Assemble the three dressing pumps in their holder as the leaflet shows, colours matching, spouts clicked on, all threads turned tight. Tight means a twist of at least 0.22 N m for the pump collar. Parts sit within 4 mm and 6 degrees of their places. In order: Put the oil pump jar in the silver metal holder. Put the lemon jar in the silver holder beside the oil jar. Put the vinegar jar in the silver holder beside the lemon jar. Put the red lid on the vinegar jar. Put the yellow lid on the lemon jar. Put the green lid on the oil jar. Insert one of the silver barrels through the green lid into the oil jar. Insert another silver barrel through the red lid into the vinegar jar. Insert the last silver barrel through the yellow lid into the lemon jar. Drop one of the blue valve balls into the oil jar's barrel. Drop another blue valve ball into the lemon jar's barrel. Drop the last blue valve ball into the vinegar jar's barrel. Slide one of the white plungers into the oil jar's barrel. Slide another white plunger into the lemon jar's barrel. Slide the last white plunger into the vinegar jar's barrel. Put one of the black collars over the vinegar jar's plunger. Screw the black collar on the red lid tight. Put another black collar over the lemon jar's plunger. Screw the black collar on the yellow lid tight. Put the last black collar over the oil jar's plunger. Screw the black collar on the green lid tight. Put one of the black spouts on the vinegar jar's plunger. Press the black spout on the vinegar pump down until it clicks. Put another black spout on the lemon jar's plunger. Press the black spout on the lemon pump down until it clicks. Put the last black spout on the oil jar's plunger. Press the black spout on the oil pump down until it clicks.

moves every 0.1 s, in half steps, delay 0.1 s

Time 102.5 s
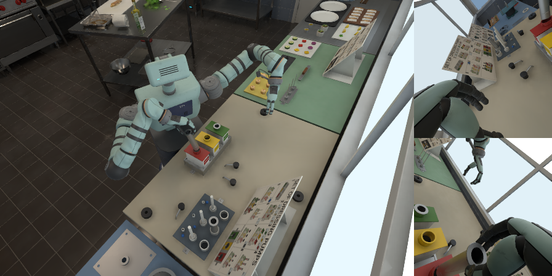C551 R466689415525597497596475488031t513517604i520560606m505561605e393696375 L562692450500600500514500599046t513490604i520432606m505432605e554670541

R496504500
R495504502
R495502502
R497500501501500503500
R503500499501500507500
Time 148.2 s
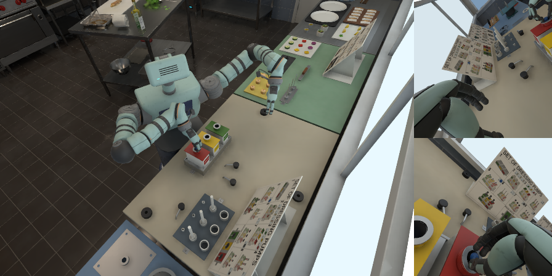C551 R473716415500600500561500421013t512526605i520551606m505552605e406673380 L562692450500600500514500599046t513490604i520432606m505432605e554670541

Ri500504500
hold
hold
hold
hold
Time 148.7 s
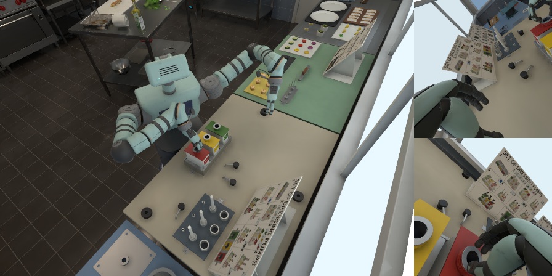C551 R473716415500600500561500421022t512522605i520557606m505556605e406673380 L562692450500600500514500599046t513490604i520432606m505432605e554670541

R499478491
R504460476t500496500i500504500m500504500
R514462443e477522488
R521470411e476550481
R526480387500498500500e480564481
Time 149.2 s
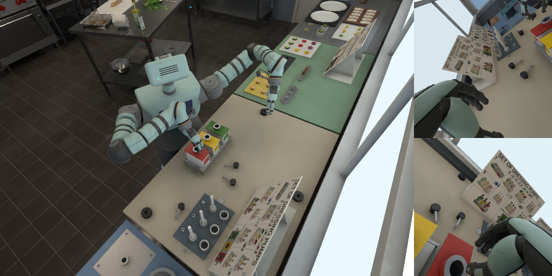C551 R475710408500600500561500421027t512520605i520560606m505559605e403673379 L562692450500600500514500599046t513490604i520432606m505432605e554670541

R530490378
R530496378498498499500
R531498383
R527502390497498497500e519554497
R524506399
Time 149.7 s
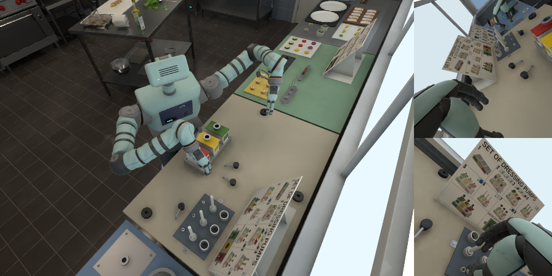C551 R484708375499600501562502422029t512518605i520561606m505560605e401688376 L562692450500600500514500599046t513490604i520432606m505432605e554670541

R519508415
R516506433496498498500
R511504453
R507502468
R502500486
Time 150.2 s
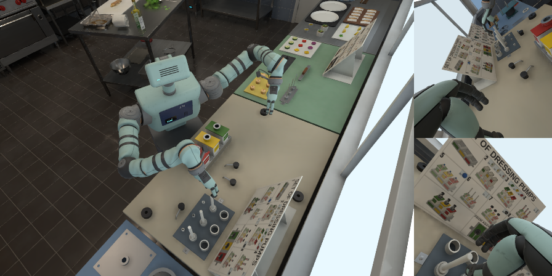C551 R490710352500600501564501423029t512518605i520561606m505560605e407695376 L562692450500600500514500599046t513490604i520432606m505432605e554670541

hold
R497498501
hold
Rt500504500i500496500m500497500
R499508502i500497500m500499500
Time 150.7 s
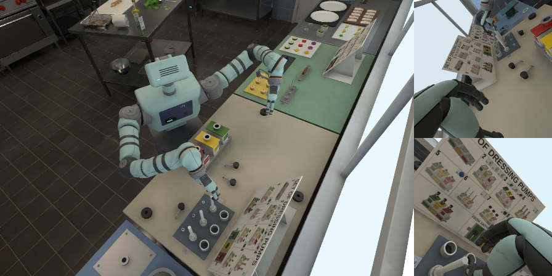C551 R490711351500600500564500423029t512519605i520561606m505560605e407696376 L562692450500600500514500599046t513490604i520432606m505432605e554670541

R499520502t501508498i500496499m500497499
R499532502500502500500t500501500i500498500m500499500
R497538501t500503499i500497499m500498499
R497532503t500499500i500499500m500499500
R497522503t500501500i500499500
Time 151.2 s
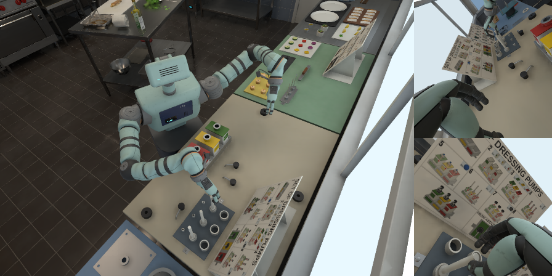C551 R491719351500600500563500422019t513524604i520555605m505557605e406700376 L562692450500600500514500599046t513490604i520432606m505432605e554670541

R497510501t500504500i500498500m500498500
Rt500499500i500501500m501499500
Ri500501500
Rt500497501
Rt500501500i500498500m500498500
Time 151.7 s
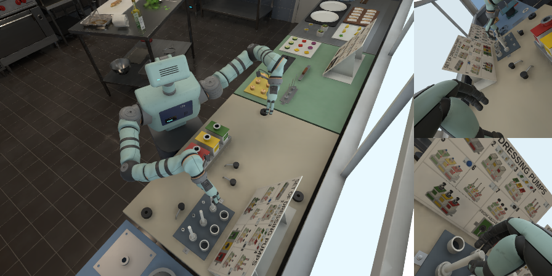C551 R491721351500600500563500422019t513524604i520555605m506555605e405702376 L562692450500600500514500599046t513490604i520432606m505432605e554670541

R497498501t500504500i500496500m500496500
R497500501i500496500
Rt500504500i500496500m500496500
R497500503t500503500i500495500m500496500
Rt500503500i500495500m500496500
Rt500503500i500495500m500496500
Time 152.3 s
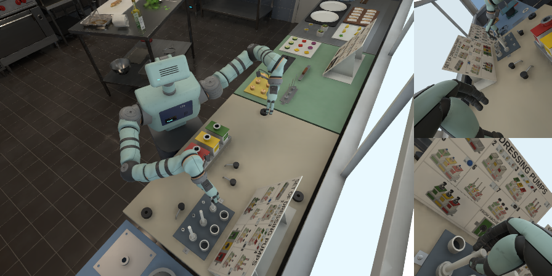C551 R491722351500600500563500422008t513529604i520548605m506549605e405702376 L562692450500600500514500599046t513490604i520432606m505432605e554670541

Rt500499500i500495500m500501500
Rt500502499i500499499m499500499
R497492501t501507498i499498499m499498499
R497472501i499500499
R497446503500498500500t500504499
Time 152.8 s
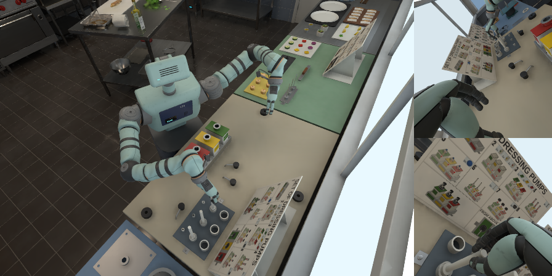C551 R491719351500600500563500422005t513530604i520547605m505549605e406701376 L562692450500600500514500599046t513490604i520432606m505432605e554670541

R496418514499488497500t500504499i499498499
R497400527495478496500
R495398548493470495500i500497499m500497499
R494406569494462493500
R495420587495456491500t500505499
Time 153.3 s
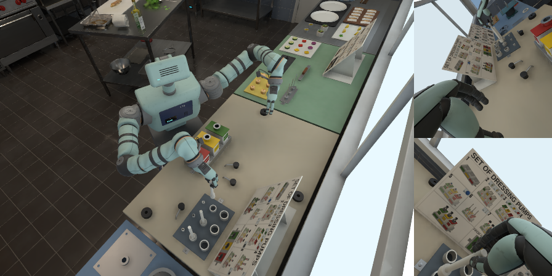C551 R491697359504600497577495436005t513530604i520547605m505548605e406691377 L562692450500600500514500599046t513490604i520432606m505432605e554670541

R495432598495452491500t500506498i499497499e499490502
R496444607496446490500t500507498m500497499e508504501
R496456611498442488500i499497499m500496498
R495466613499438487500i499496499
R494474615500434485500
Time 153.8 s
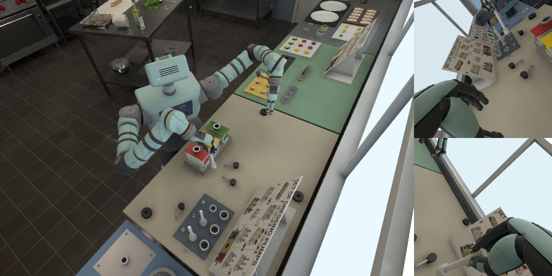C551 R490681391517598497598482487005t513530604i520547605m505548605e406689377 L562692450500600500514500599046t513490604i520432606m505432605e554670541

R494484615502434486500e534538506
R496492616505434487500e545544511
R497496618507438488500e550542515
R498500617507444488500
R497504614507452490500
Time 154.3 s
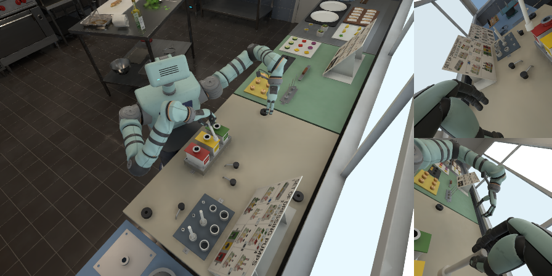C551 R490679423527595513585470543005t513530604i520546605m505548605e418698380 L562692450500600500514500599046t513490604i520432606m505432605e554670541

R496510607508462492500
R495522587504478495500e541534522
R497532564503492499500
R499532539
R497528516
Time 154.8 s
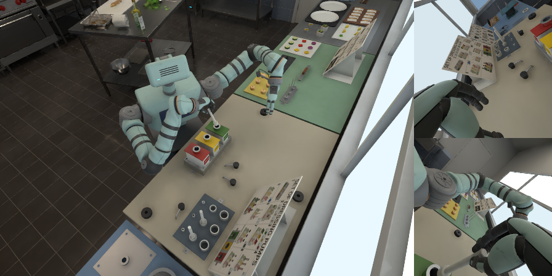C551 R490685444528594520575466556005t513530604i520546605m505548605e426703384 L562692450500600500514500599046t513490604i520432606m505432605e554670541

R495514507
R497502503
hold
hold
R496502500502498494500
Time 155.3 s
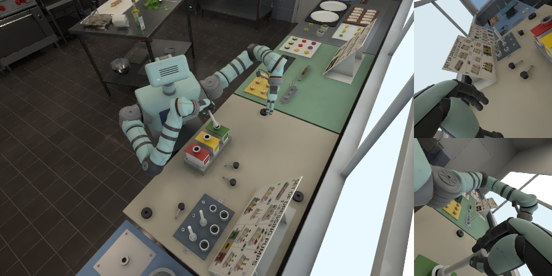C551 R490688445527594521575466556005t513530604i520546605m505548605e427707385 L562692450500600500514500599046t513490604i520432606m505432605e554670541

R494504499507500490500
R494504499
R495504502
R496504500
R496502500
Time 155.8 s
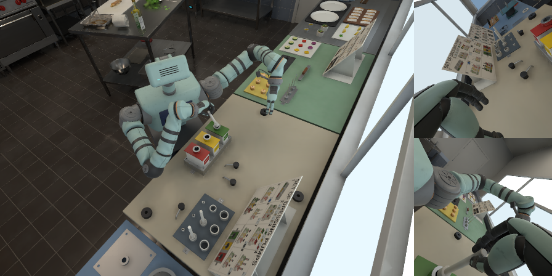C551 R490690445531592524574461555005t513530604i520546605m505548605e425711385 L562692450500600500514500599046t513490604i520432606m505432605e554670541

R499500502497500503500
R504498506492500508500
R511496511490500513500
R515494515488500517500
R519494517486500518500
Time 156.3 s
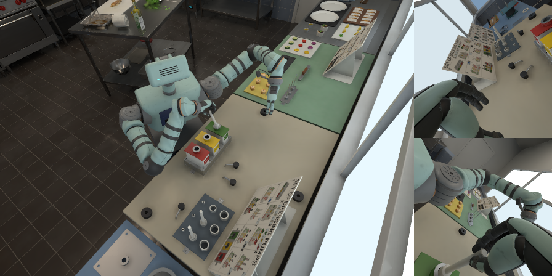C551 R492690447522596517577472558005t513530604i520546605m505548605e428703386 L562692450500600500514500599046t513490604i520432606m505432605e554670541

R518498519486500518500e530454517
R514500517487500516500
R513502514488500512500
R512504512492500509500
R509504510494500508500
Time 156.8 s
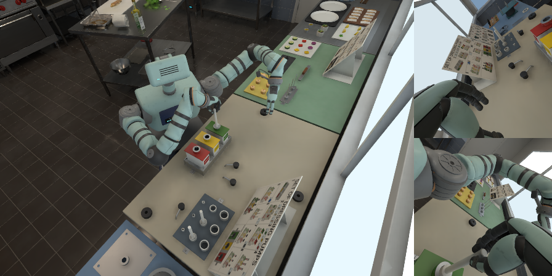C551 R497691450509599506579489560005t513530604i520546605m505548605e434693389 L562692450500600500514500599046t513490604i520432606m505432605e554670541

R504500506496500505500
hold
hold
hold
R497516503
R497536503
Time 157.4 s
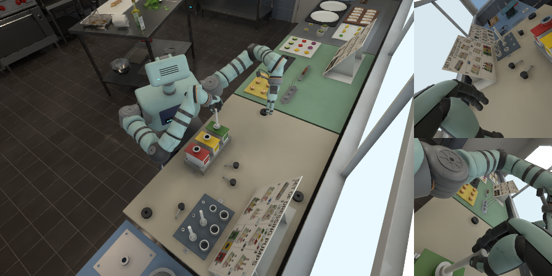C551 R498692451506600504580493560005t513530604i520546605m505548605e436692391 L562692450500600500514500599046t513490604i520432606m505432605e554670541

R497550503t499506498i500497499m500495498
R497560503e498558499
R497560503e497560501
R497552501e495550502
R497536501e495534502
